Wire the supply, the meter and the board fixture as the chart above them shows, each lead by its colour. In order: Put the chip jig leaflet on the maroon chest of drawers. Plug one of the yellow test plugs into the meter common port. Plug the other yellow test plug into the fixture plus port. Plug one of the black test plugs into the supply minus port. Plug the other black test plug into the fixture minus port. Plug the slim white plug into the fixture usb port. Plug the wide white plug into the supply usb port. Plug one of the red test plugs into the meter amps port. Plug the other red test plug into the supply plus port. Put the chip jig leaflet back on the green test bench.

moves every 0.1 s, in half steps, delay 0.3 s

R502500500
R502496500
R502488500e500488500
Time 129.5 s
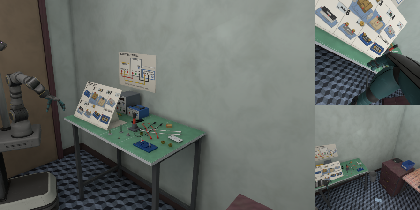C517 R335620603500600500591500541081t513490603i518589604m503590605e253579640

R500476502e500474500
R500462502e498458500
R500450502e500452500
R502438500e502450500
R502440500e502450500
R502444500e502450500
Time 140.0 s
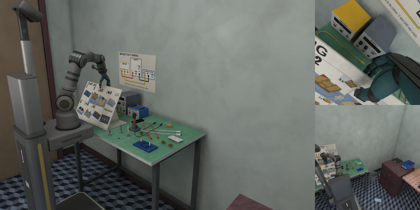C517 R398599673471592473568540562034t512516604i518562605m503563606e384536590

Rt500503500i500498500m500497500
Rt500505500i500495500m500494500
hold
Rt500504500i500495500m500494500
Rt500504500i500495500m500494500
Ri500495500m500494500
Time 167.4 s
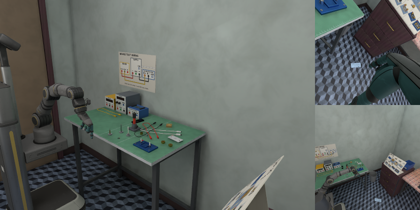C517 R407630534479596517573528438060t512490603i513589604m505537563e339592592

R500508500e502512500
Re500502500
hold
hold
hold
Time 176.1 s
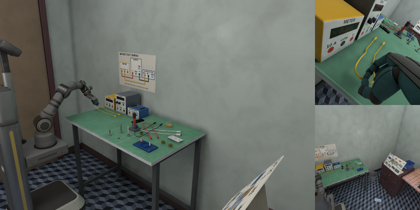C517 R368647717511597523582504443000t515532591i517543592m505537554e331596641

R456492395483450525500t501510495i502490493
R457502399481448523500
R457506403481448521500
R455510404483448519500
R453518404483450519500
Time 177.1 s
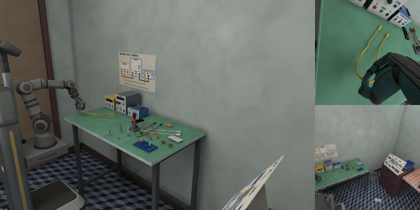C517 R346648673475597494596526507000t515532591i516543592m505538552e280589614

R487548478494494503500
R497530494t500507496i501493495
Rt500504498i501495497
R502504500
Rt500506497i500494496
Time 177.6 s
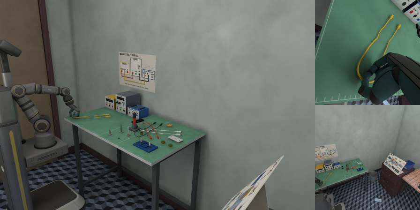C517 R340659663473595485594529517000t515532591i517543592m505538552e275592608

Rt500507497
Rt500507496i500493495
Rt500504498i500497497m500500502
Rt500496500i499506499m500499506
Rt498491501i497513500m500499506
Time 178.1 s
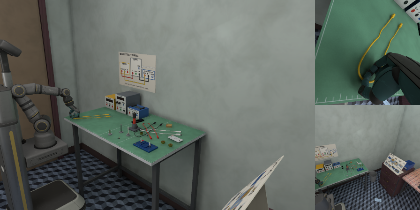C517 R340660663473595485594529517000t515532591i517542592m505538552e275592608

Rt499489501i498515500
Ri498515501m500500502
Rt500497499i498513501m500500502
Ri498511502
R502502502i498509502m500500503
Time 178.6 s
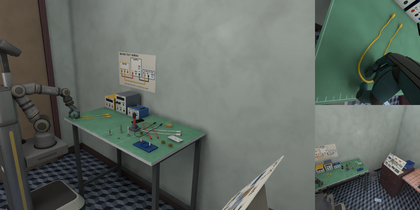C517 R340659663473595485594529517010t514522591i515553590m505537559e275592608

R502492502
R504476501i499507503
R504456499i499505503
R502442500i500497501
R500452500i501494499
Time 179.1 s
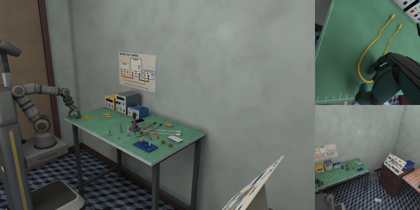C517 R340658663473595485594529517015t514522590i513563592m505536562e275592608

Ri501494499
R502492500
hold
hold
hold
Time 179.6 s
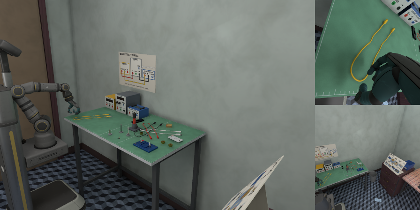C517 R340650663473595485594530517013t514522590i514558592m505537562e274592607

hold
R502500502
hold
hold
R504500501
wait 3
Re505500493
Re510496488
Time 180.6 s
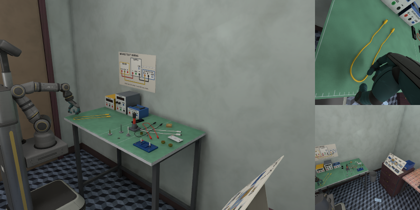C517 R340650664473595485594530516013t514522590i514558592m505537562e274592607

hold
R500500500500498500500
hold
hold
hold
B500501500
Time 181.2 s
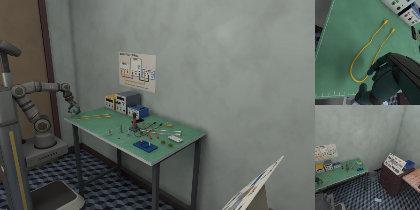C517 R340650664473595485594529517013t514522590i514558592m505537562e276592606

B504507500
R502500502 B510519500
B518533500
B523542499
B523542499
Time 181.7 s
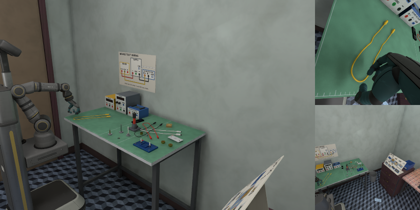C517 R339650666473595485594530517013t514522590i514558592m505537562e275592609

B518534500
B511520500
hold
hold
hold
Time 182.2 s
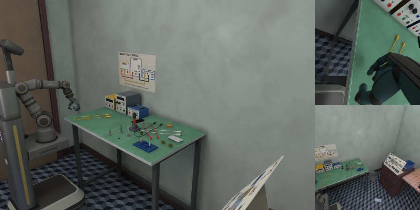C517 R332650686473595485594529517013t514522590i514558592m505537562e268592628

hold
hold
hold
R518482499502504500500i500497500
R538464500504512499500t500502500
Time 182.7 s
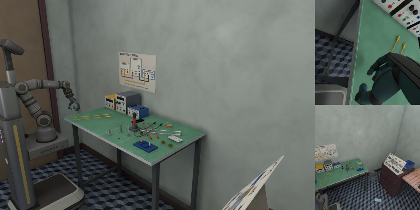C517 R332650686473595485594529517013t514522590i514558592m505537562e268592628

R564454498510528497500t500503500
R583458498513544492500t500501500i500497499
R589470499517556489500i500499500
R587480499518562487500t500500499i500498499
R579490500520564483500t501504499i501496499m500500498
R573494499517566481500t500501500i500501500m500500501
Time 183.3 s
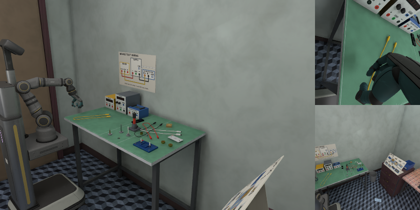C517 R343643686474596495596526501009t514524590i515554591m505537562e273589634

R568498498515566480500t500500501m500500501
R569500500515566478500
R569502500513566476500i500501500
R569502500511566476500
R571504499508566474500
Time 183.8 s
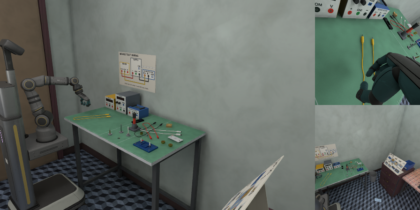C517 R360641687489598518589517458008t515525590i515554591m505536563e279587641

R573508501506566475500
R577514503504566473500
R583520502502564473500
R583534502500556476500
R579550502499546478500
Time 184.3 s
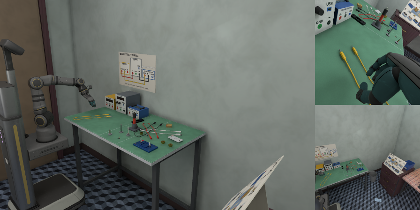C517 R376642687517596522560508421008t514524591i515555591m505536563e294585645

R561558505498530484500
R543552506499516490500
R523532505
hold
hold
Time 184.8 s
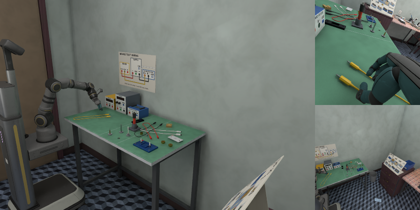C517 R393651687538592512529500404008t514524591i515555591m505536563e324590643

hold
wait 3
R500498498
hold
hold
hold
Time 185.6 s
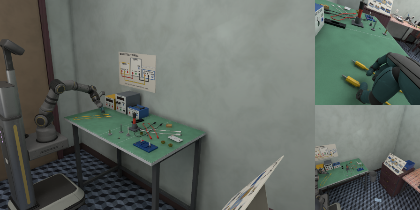C517 R395653687539591511528500404008t514524591i515555591m505536563e325591643

R511518504500502502500e526514500
R520534509498504502500
R524540511
R520534509500504502500
R515524504
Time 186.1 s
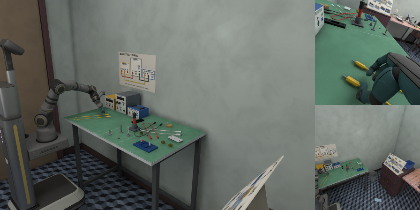C517 R396656688539592511527500404008t514524591i515555591m505536563e329592643

R510516502
R506508501
hold
hold
Rt500502501i500498501
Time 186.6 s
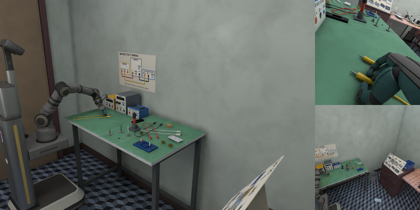C517 R399660689538592511525501403008t514525590i515554591m505536563e333595645

Rt500504501i500496501
hold
Ri500495500
Ri501495500
Ri501495500
Rt500499499i500498499
Rt501505497i501494496m500500498
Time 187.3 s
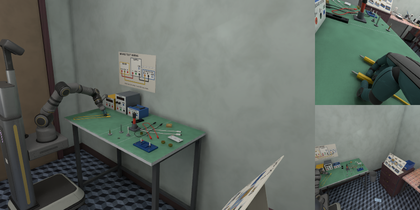C517 R399660689538592511525500403002t515528590i515549592m505536563e333596645

Rt501510495i502490494m500500497
Rt501512494i502490494
Rt501513494i501489494m500500497
R502496500m500500497
R502486500
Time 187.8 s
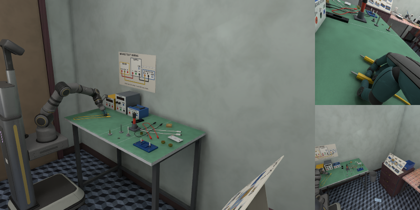C517 R399661689538592511525501403000t515529589i518547590m505537560e333596645

R502474500m500500497
R500464500t501508496i500492496
R500462498t501505498i499495498m500500497
R500464498
R500474500t501505498m500500498
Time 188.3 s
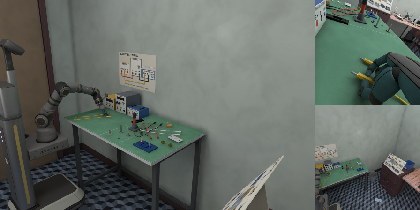C517 R399657689538592511525501403000t515529589i517547591m505537556e332595645

Rm500501498
hold
hold
R492488515498496500500
R483476533498490500500
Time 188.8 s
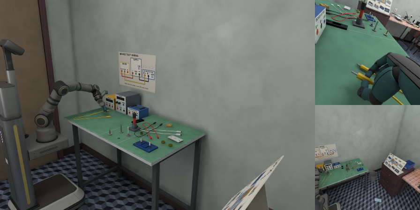C517 R399652689538592510525501403001t515529590i515547592m505537553e330594645

R468476559498474500500e491494507
R457484577500458500500e486492504
R452494586500444502500
R451502588498440502500
R456514583498442502500
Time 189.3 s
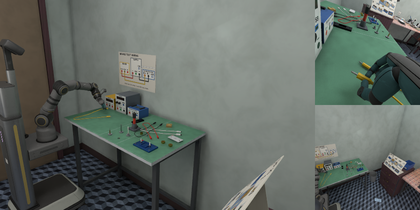C517 R395649698536592514538500407001t515529590i515547592m505538552e329593646

R461528579498450502500
R483532563500466502500i501494497
R501528548500482500500t501507497i502493496
R510516527t501505498i501495497
R508508513
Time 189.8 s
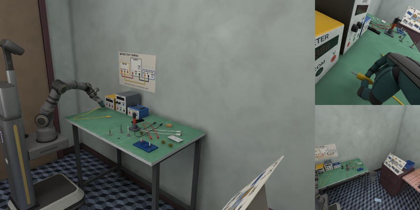C517 R385652716527593526570499429001t515529590i515547591m505538552e328593648

hold
hold
hold
R512498510
R522498523
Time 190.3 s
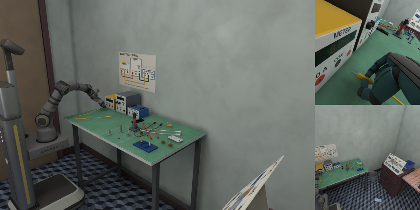C517 R387655719527593527572499431001t515529590i516547591m505538552e331595650

R527498528
R524500525i501494497
R517500518t501507497i502493496
R512500512t500505498i501495497e515514508
R509498509
R507498507
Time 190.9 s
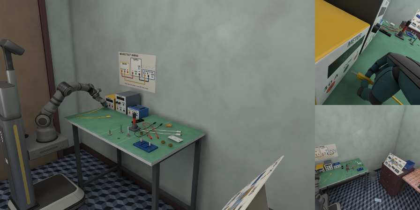C517 R391654724527593527572499431001t515529590i516547591m505538552e334598654

R505498505t501505498
hold
hold
hold
R505500507t501507497i501493496
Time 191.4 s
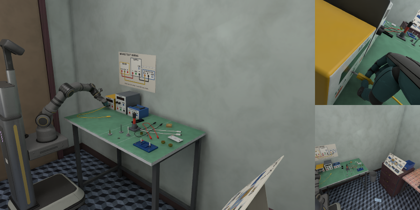C517 R392654725527593527572499431001t515529590i516547591m505538552e336600655

R510500513t502508496i502492495
R513500516t501507497i501493496
R514500514t502508496i502492495
R512500514t502510496i502490495
R512500514t503511495i502489493
R510500511t503513494i502487492
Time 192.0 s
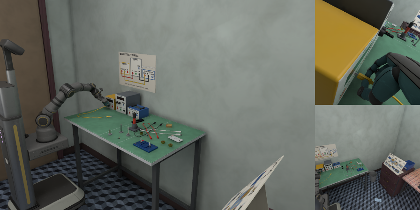C517 R393654727527593527572499431000t514529589i516547591m505538552e337601657

Rt504514493i503486491
hold
hold
hold
Rt502507497i501493496
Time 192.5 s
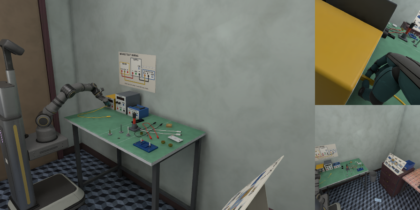C517 R395654728527593527572499431000t514530589i516547591m505538552e338603658

Rt500500499i500499500
Rt500499500i500501500
Rt500498500i500501500
Rt500498500i500502499
Rt500497501i500502500
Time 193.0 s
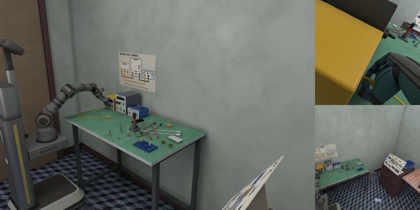C517 R395654729527592527572499431002t513528589i515548592m505538552e338603659

Rt500496500i500504500
Rt501499500i500503500
Rt501500500i500503500m500499504
Ri499502500m500500505
R499500496t500499500m500500506
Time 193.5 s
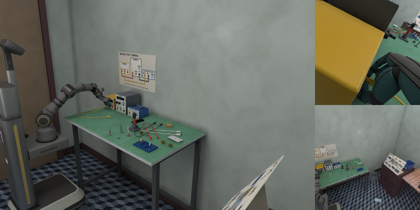C517 R395654729527593527572499431007t513525590i515552591m505538552e338603659

R497500490m500500505
R492500487t501499500m500500504
R492500485t501500501m500500503
R492502487m500500502
hold
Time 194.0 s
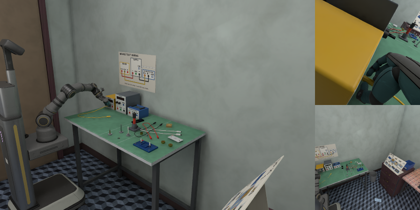C517 R395654728527593527572499431008t514525590i515554591m505537560e337602658

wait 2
Rt500502500i500498500
Rt500504500i501495500
Rt500504500
Rt500499500i501495500
Rt500497500i500495501
